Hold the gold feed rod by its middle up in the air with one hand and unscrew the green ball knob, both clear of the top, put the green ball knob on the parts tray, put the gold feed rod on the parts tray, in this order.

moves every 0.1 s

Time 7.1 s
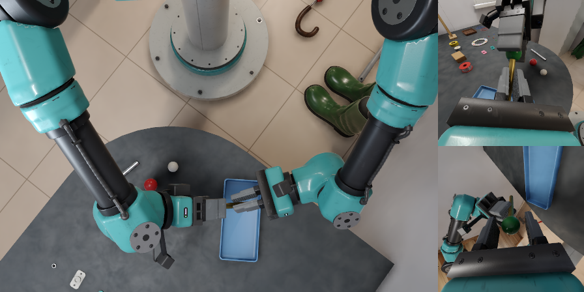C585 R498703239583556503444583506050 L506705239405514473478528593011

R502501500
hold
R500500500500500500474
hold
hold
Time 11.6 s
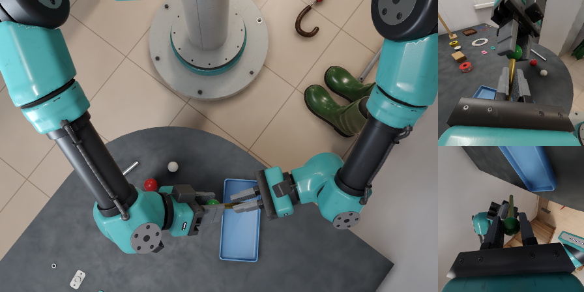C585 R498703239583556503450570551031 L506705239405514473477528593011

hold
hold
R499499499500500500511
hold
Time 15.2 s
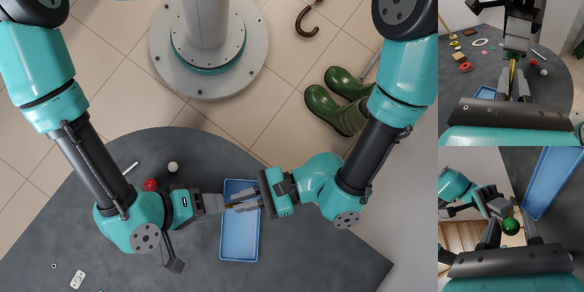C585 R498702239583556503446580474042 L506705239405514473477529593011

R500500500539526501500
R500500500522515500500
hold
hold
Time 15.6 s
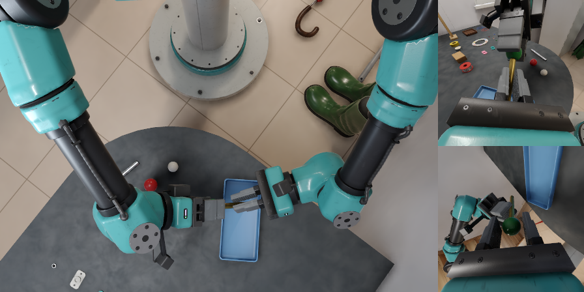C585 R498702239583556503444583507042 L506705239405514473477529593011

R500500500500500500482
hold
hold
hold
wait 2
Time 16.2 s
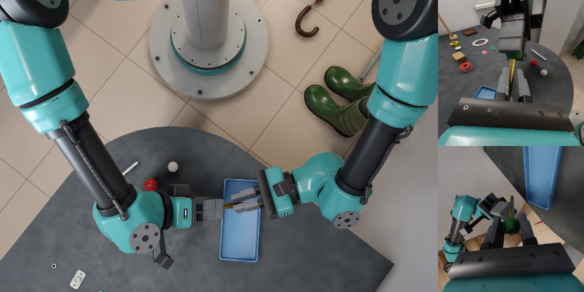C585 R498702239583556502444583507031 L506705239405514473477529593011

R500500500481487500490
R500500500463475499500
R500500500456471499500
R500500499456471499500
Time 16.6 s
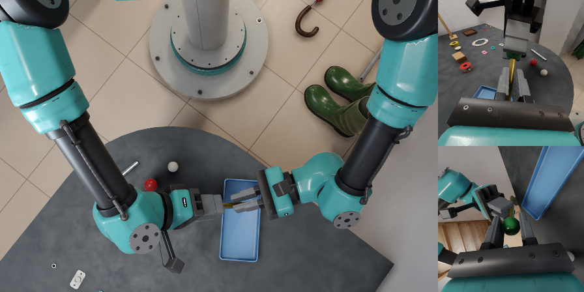C585 R498702239583556503451575456031 L506705239405514473477529593011

R500500499456471499500
R500500500456471499500
R499500500456471499500
R499501499456471499500 L500499501501500499500
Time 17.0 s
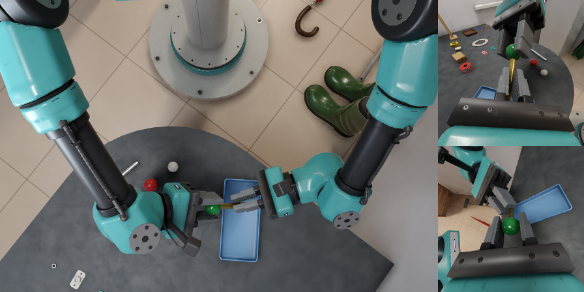C585 R498702239583555503485528405030 L506705239405514473478529593011

R499501499455471499500
R500500499455472499500
R500500498456472499500
R500500498455471499500
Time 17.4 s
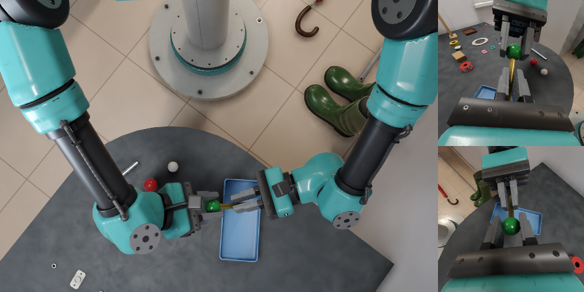C585 R498702239583556504529464411031 L506705239405515472477529593011

R499500499455472498500
R499500499456472498500
R500500498456472498500 L500500501
R500499498456471498500
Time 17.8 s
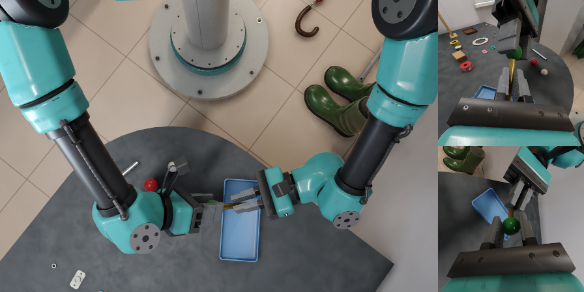C585 R498702239583556503554422470031 L506705239405515472477528593011

R500499499455471498500
R500499499456471499500
R500499499456471499500
R500499499456471498500
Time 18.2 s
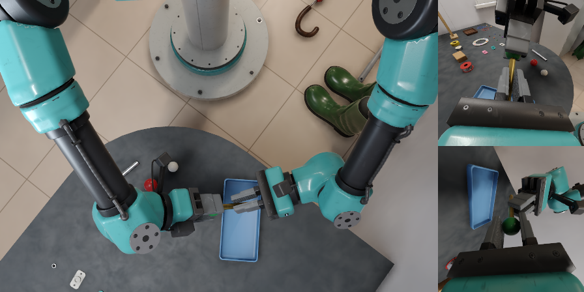C585 R498702239583556503548427548031 L506705239405514472477528593011

R499500499456471498500
R500499499456471499500
R500499499456471499500
R500499499456471499500
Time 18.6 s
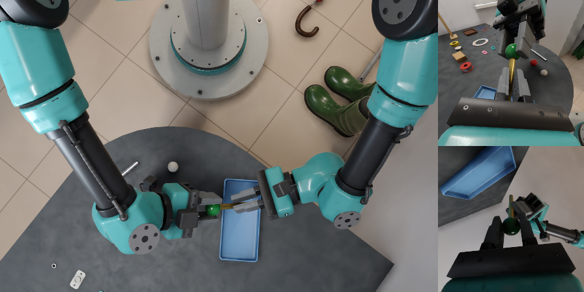C585 R498702239583556503512476596031 L506705239405514472477528593011

R500499499456472499500
R500499499456472499500
R500499499455471499500
R499499499455471498500
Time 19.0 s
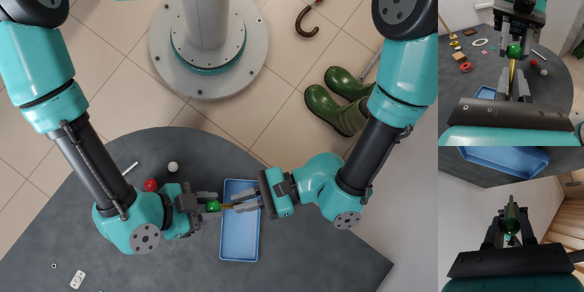C585 R498702239583556503470539587031 L506705239405514473478529593011

R499499500456471498500
R500499500467479499500
R500499499485491499500
hold
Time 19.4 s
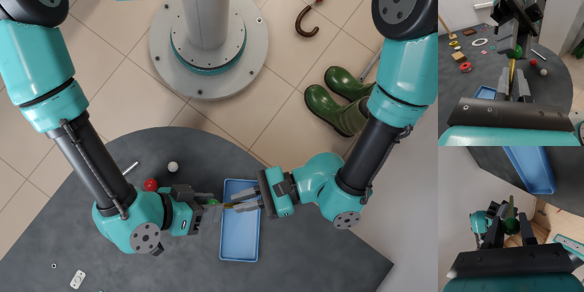C585 R498702239582556503449572548031 L506705239405515473478529593011

hold
R500499500500501500511
hold
hold
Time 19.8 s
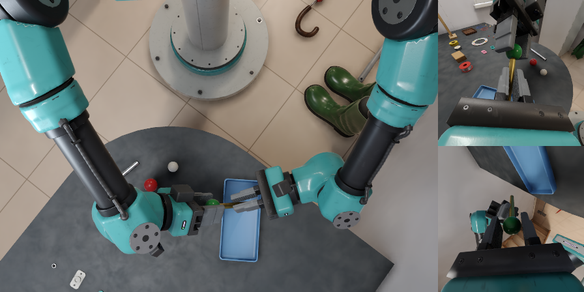C585 R498702239582557503449572548041 L506705239405515473478528593011

hold
hold
R500500500511508500500
R500500500529519500500
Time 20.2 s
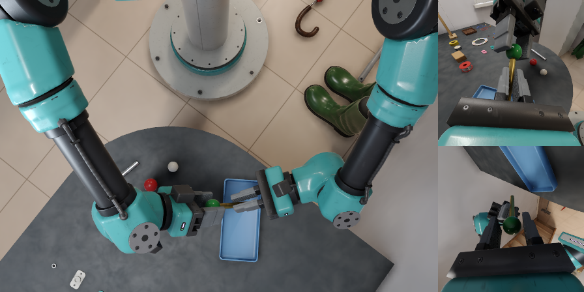C585 R498702239583556502454565561042 L506705239405515473478528593011

R500500500540527501500
R500500500543529501500
R500500500543529501500
R500501500544530501500
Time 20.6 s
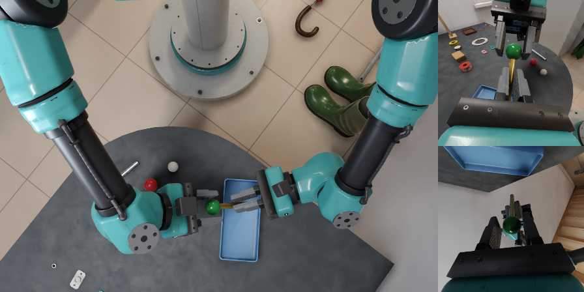C585 R497702239583556502490510599042 L506705239405515473478528593011

R500500500544530501500
R500500500544529501500
R500500500544529501500
R500500500544529502500
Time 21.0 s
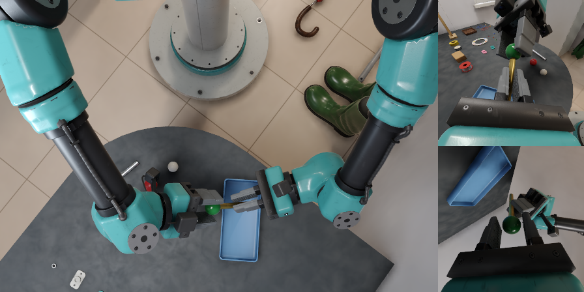C585 R497702239583556503533448579042 L506705239405515473478528593011

R500500500543529502500
R501500500544530501500
R501500501543530501500
R500500501543529501500
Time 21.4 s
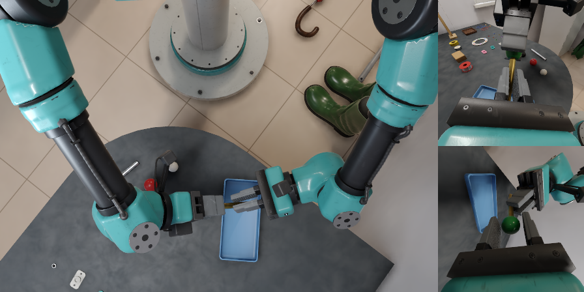C585 R498702239583556502556418512042 L506705239405515473478528593011

R500500500543529501500
R500500500544530501500
R500500500543529501500
R500500500544530501500
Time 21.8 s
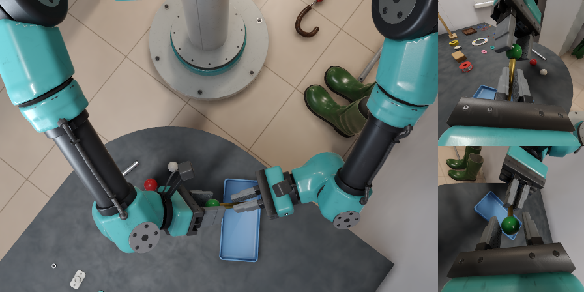C585 R498702239583556502545436437042 L506705239405515473478528593011

R500500500545530501500
R500500500544529501500
R500500500543529501500
R500500500543529501500
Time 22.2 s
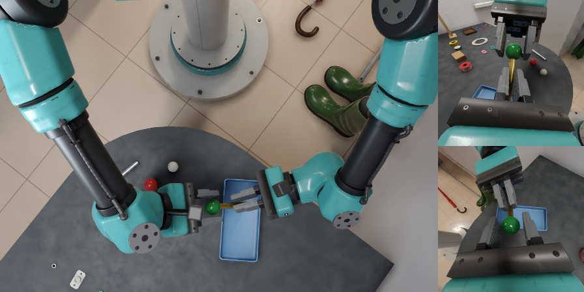C585 R498702239583556503508493401042 L506705239405515473478528593011

R500500500543530501500
R500500500544530502500
R500500500544529501500
R500500500544529501500
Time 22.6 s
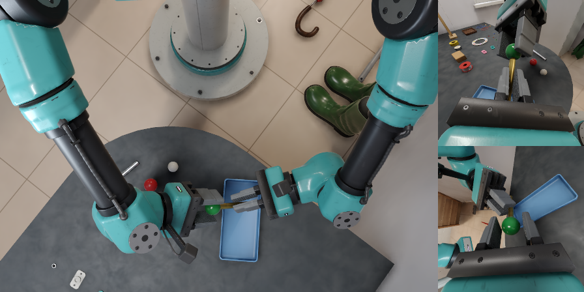C585 R498702239583556503466555424042 L506705239405515473478528593011

R500500500543530501500
R501500500543530502500
R500500500543529501500
R500500501538526501500
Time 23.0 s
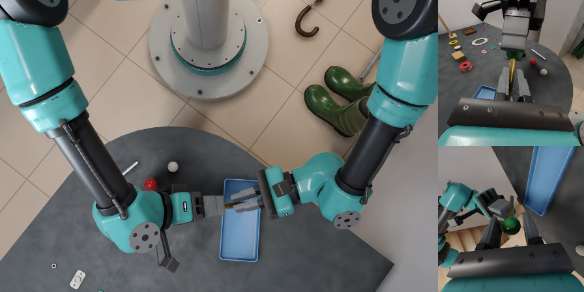C585 R498702239583556502445583491042 L506705239405515473478528593011

R500500500522514501500
R501499500507504500500
R500500500
R500500500500500500482
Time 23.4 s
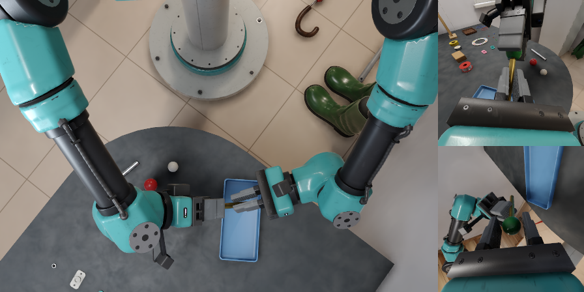C585 R498702239583556503444583506042 L506705239405515473478528593011

hold
R500500500
hold
hold
hold
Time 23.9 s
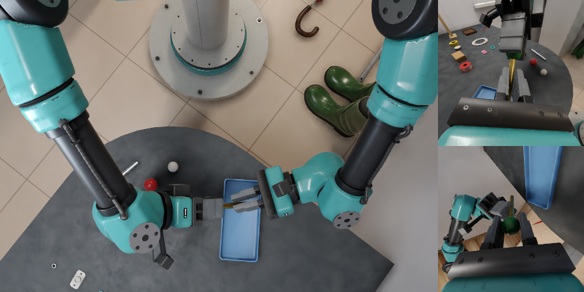C585 R498702239583556503444583506031 L506705239405515473478528593011

R500500500481488499490
R500500500463475499500
R500500500457471499500
R500500500456471499500
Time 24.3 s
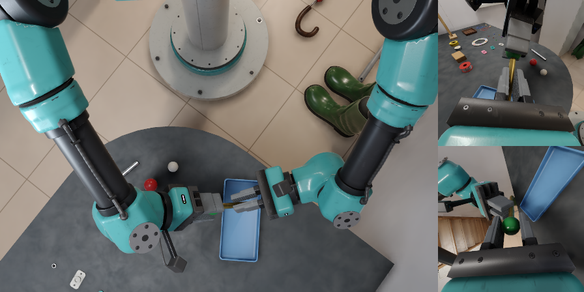C585 R498702239583556503454571447030 L506705239405514473478528593011

R500500500456471499500
R500500500456471499500
R499500500456471499500
R499500499456471499500
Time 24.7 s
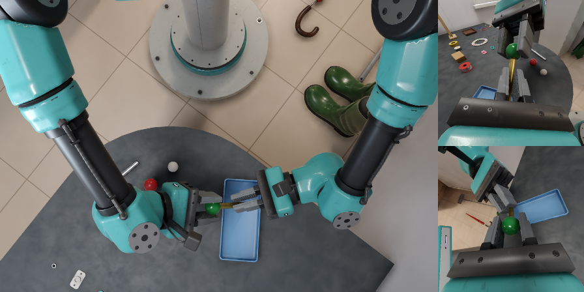C585 R498702239583556503491519402030 L506705239405515473478529593011

R500500499456471499500
R500500499456471499500
R500500500455471499500
R499500499455472499500
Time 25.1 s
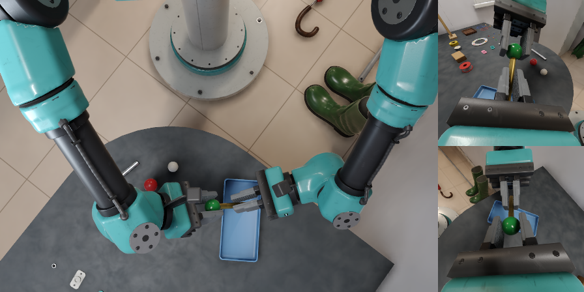C585 R498702239583556503533456417030 L506705239405515473478529593011

R500499499456472498500
R500499499456471498500
R500499499456471498500
R499499499456471498500
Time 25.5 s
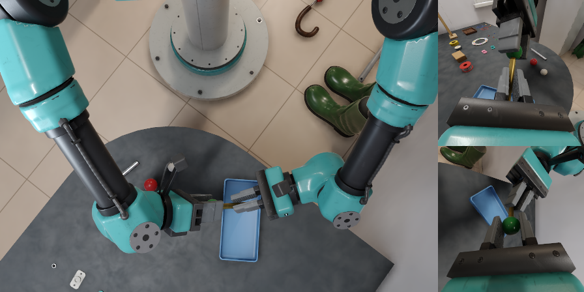C585 R498702239582557503556419481030 L506705239405515473478529593011

R499499500456471498500
R500499500456471498500
R500499499456471498500
R500499499456470498500
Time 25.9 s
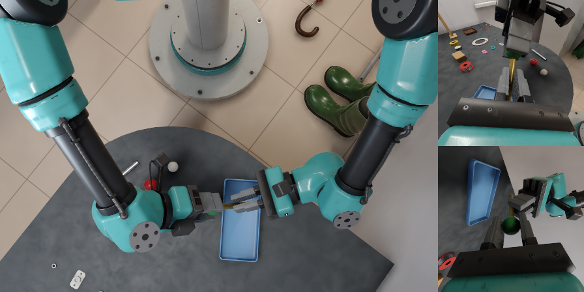C585 R498702239583556502545431557030 L506705239405515472477528593011

R499500500457470498500
R499500500456470498500
R499499500456471498500
R500499500457471499500
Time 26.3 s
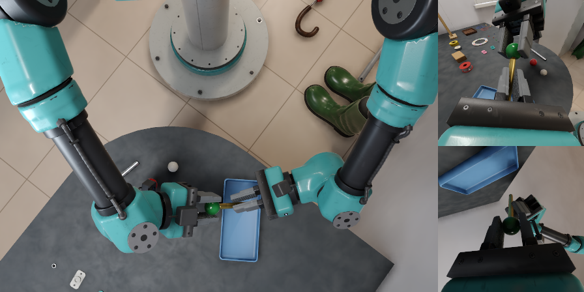C585 R497702239583556503507484598030 L506705239405515473478528593011

R500499500457471499500
R500500499455470499500
R499499499456471499500
R499499500456472498500
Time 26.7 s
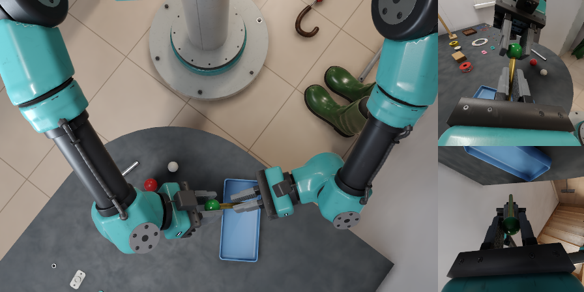C585 R497702239583556503464547581030 L506705239405514473478529593011

R499499500456471498500
R499499499468479499500
R500499499485491499500
hold
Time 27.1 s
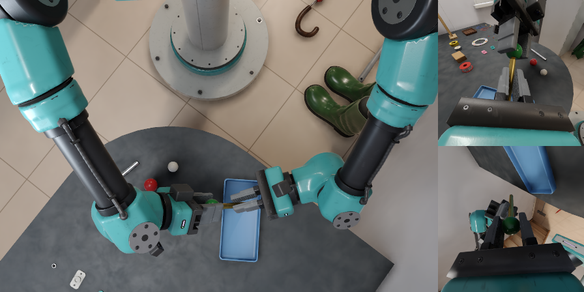C585 R497702239582556503449572547030 L506705239405515473478529593011

hold
R499499500500500499512
hold
hold
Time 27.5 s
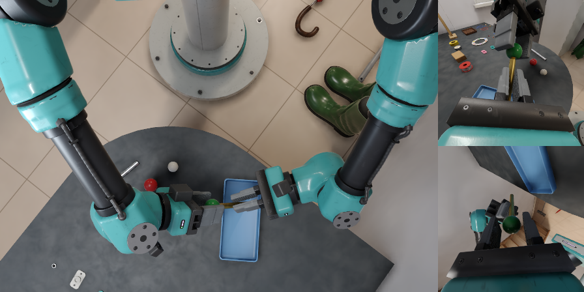C585 R497702239583556503449572547042 L506705239405515473478528593011

R500501500500501500500
R500501500504503500500
R501500500520514501500
R501500500535524501500
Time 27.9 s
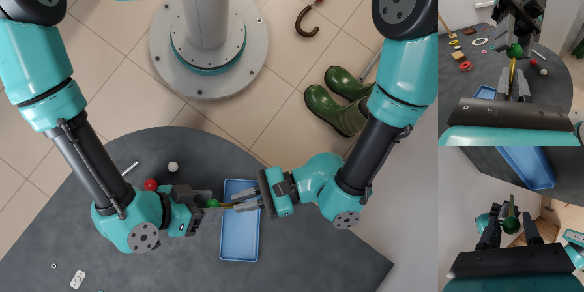C585 R497702239583556502457561567042 L506705239405515473478528593011

R500500500543529501500
R499500500544530501500
R500500500543529501500
R501500500544529501500
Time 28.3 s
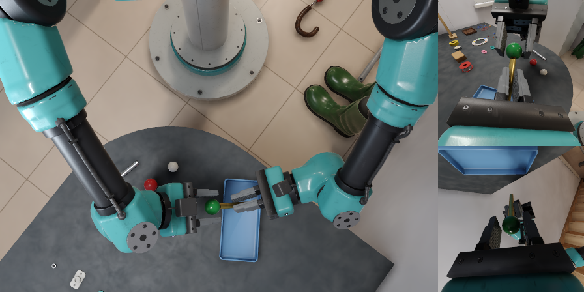C585 R497702239583556502495502600042 L506705239405515473478528593011

R500500500544529501500
R500500500544530502500
R500500500544530502500
R501500500544529501500
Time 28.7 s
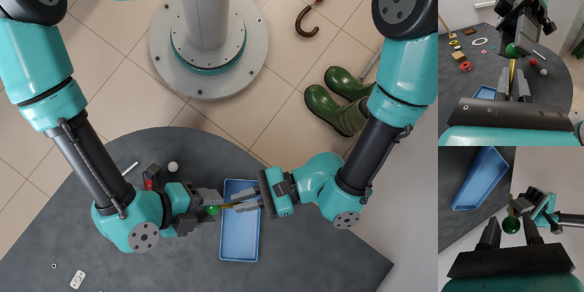C585 R497702239583556503537442573042 L506705239405515473478528593011

R500500500543529501500
R500500500543529501500
R500500500544530501500
R500501499544530501500
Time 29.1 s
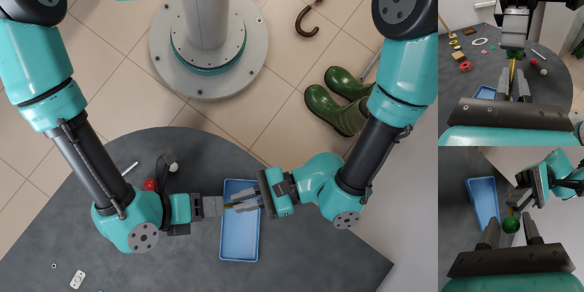C585 R497702239583556503556417502042 L506705239405515473478528593011

R500500500543529501500
R500500500543529501500
R500500500544529501500
R500500500544530501500
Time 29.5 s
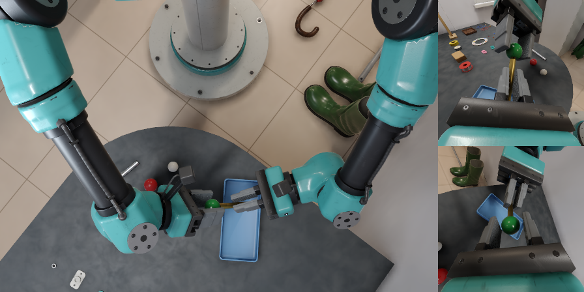C585 R497702239583556503541442430042 L506705239405515473478528593011

R500500500543530502500
R500500500544529502500
R500500500544529501500
R500500500543530501500
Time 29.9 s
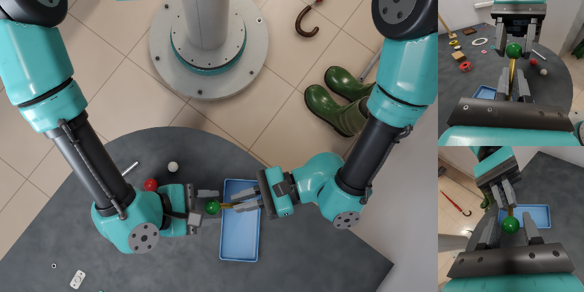C585 R497702239583556503502501400042 L506705239405515473478528593011

R500500500544530501500
R500500500544530501500
R500500500544530501500
R501500500543529501500
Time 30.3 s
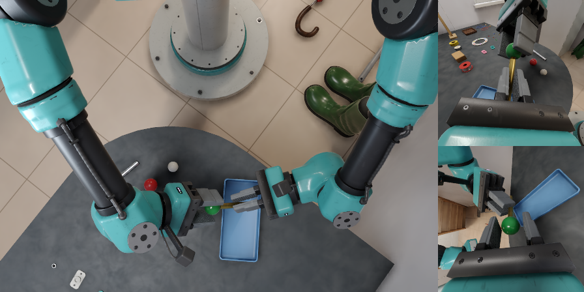C585 R497702239583556502461560430042 L506705239405515473478528593011

R500500500544529501500
R500500500544530501500
R500500500543529502500
R500500500531520501500
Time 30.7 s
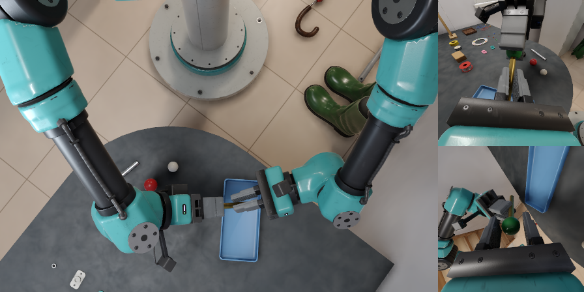C585 R497702239583556503444583499042 L506705239405515473478528593011

R500500500513509500500
hold
R500500500500500500482
hold
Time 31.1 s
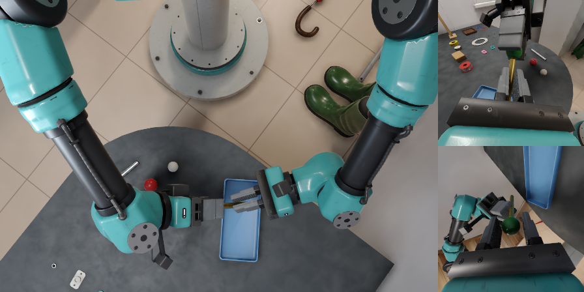C585 R497702239583556503444583506036 L506705239405515473478528593011

hold
hold
hold
hold
R500500500481487500500
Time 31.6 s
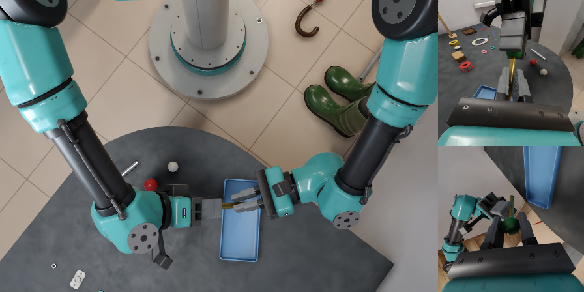C585 R497702239583556503444583503030 L506705239405515473478528593011

R500500500463475499490
R500500500456471499500
R500500500456471499500
R500500500456471499500
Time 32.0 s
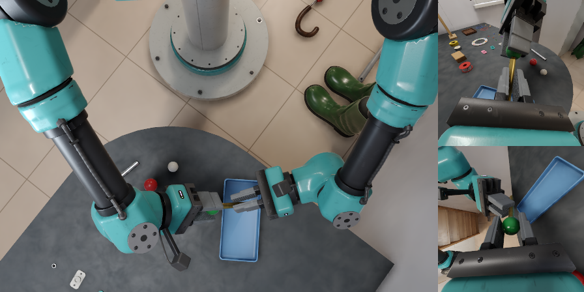C585 R497702239583556503461561431030 L506705239405515473478528593011

R500500499456471499500
R500500499456471499500
R499501499456471499500
R499501500455471499500
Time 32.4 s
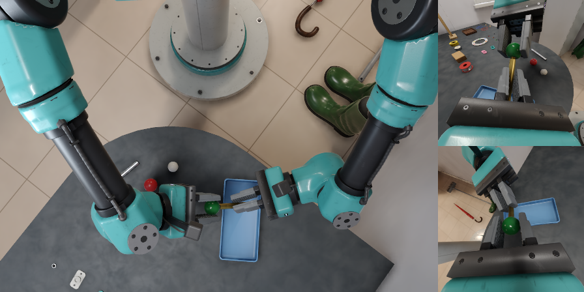C585 R497702239583556504502503400030 L506705239405515473478529593011

R499500499456472499500
R500500499456472499500
R500500499456472499500
R500500499455471498500 L500499501500500501500
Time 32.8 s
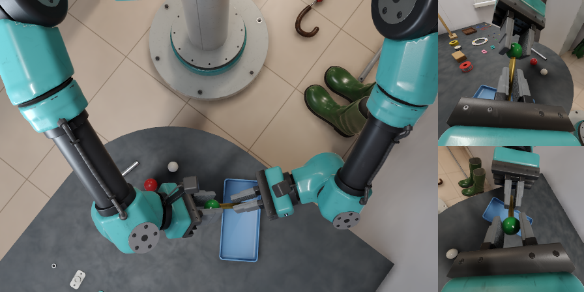C585 R497702239583556503541443429030 L506705239405515473478529593011

R499500499455471498500
R499500499455471498500
R500499499456471499500
R500499499456471499500
